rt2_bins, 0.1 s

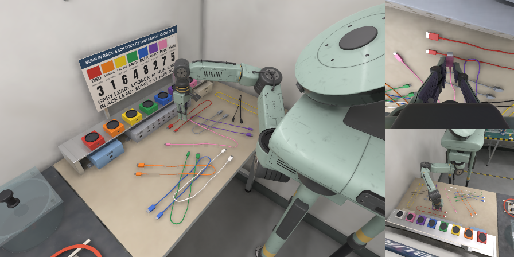R 702 -68 919, 0 0 -100, 23 -97 0, 15. Base. Camera 123 525 1582, 49 -56 -67, -76 -66 -1

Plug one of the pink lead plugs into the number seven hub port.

0 136 118 123 128 128 117 237 128 128 128
